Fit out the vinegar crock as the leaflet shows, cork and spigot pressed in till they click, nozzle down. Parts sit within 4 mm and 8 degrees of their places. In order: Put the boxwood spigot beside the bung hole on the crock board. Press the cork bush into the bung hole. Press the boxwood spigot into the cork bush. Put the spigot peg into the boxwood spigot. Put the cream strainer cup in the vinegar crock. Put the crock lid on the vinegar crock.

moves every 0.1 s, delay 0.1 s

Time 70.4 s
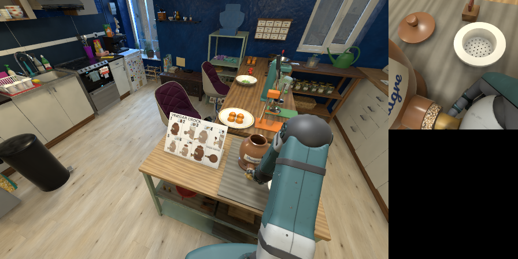C540 R585695378467563570570566474009t515531624i516565625m506545563e569561318

hold
R500500500
hold
hold
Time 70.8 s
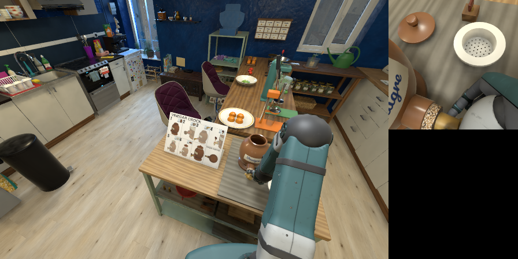C540 R585695378467563570570566474009t516531624i516565625m506545563e569561318

hold
R500500500
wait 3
Rt502512496i501488496
Rt500504499i500496499
Rt500499500i500501500
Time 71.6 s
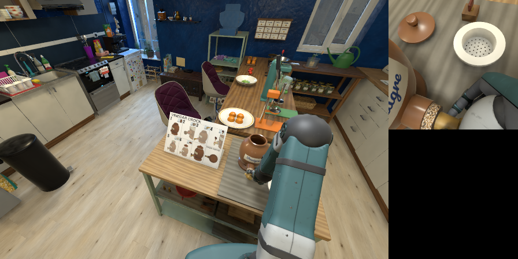C540 R585695378467563570570566474009t516531624i516565625m506545563e569561318

Rt500497500i500503500
Rt501494500i501505500m500500501
Rt500492500i500506500m500499505
Rt500494500i500504500m500498507
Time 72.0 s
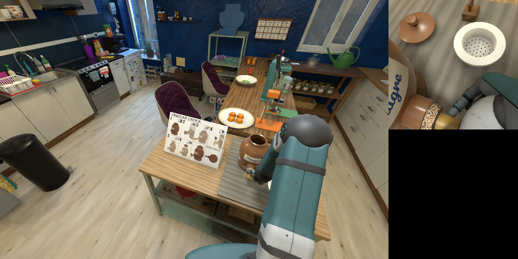C540 R585695378467563570570566474014t516528624i516568625m506545563e569561318

Rt499497500i499501500m500498508
Rm500500506
hold
hold
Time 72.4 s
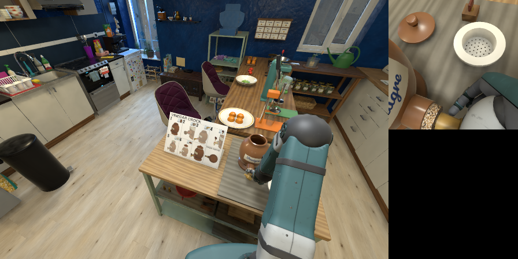C540 R585695378467563570570566474020t515522624i515572625m506543572e569561318

R505491491500502500500t500492500i500507500m500500502
R510482483500502499500t500482500i500517500
R512475477502498495500m500500501
R512475478504491490500t500489500
